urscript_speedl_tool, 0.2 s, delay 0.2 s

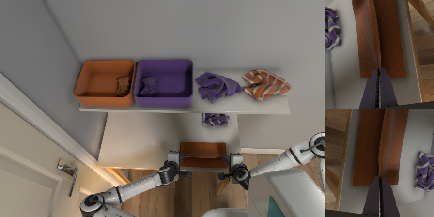R 229 1130 366, -11 78 62, 6 -62 78, 4. L 5 1131 381, 28 77 58, -5 61 -79, 5. Base. Camera 1923, -7 86 51, 100 8 0

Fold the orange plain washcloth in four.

speedl(in_tool([0.003, -0.048, -0.024, 0.15, 0.02, 0.03]), a=5) # right
rq_move(244) # right
speedl(in_tool([0.004, 0.043, -0.025, -0.16, 0.00, -0.03]), a=5) # left
rq_move(244) # left
set_base([0.000, 0.000, 0.00])
